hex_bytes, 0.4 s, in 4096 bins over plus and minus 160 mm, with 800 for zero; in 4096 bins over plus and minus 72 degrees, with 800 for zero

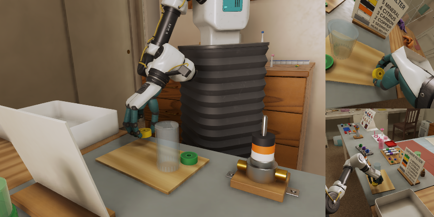R -65 242 640, 0 100 0, -83 0 -55, 33, tips 15 21 124, 24 67 125, 7 71 125, -10 40 62, -21 40 56. Camera 296, -1 27 96, 100 5 0

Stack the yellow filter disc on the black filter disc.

B715E75937FF8005D9D0580080080080080080080080080080180C7D87F78077E0
